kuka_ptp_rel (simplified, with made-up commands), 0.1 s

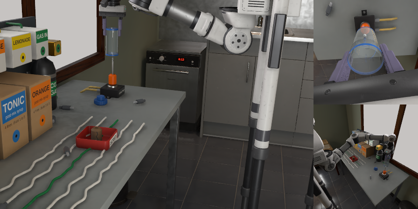R joints -15 112 90 76 68 95 23, 769 -248 285, 0 0 -100, 100 8 0, 55. Torso joints 630. Base. Camera 270 1542 547, 15 -94 -30, -98 -17 4

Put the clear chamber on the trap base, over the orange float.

PTP_REL {A1 -0.05, A2 -0.19, A3 0.12, A4 0.30, A5 0.14, A6 -0.26, A7 -0.17}
GRIP(48.9)
